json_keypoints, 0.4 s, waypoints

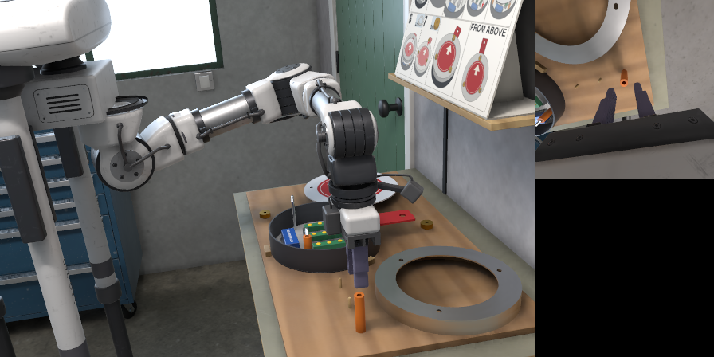R 608 -298 119, 1 0 -100, -3 -100 0, 31. Base. Camera 426 -1020 564, 8 93 -35, 99 -12 -10
{"arm": {"points": [607.0, -298.1, 238.9, 609.0, -272.4, 119.0, 607.2, -323.1, 118.9]}, "base": [0.0, 0.0, 0.000]}

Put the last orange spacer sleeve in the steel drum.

{"arm": {"points": [609.7, -296.1, 193.5, 611.0, -270.7, 73.5, 608.9, -321.4, 73.5]}}
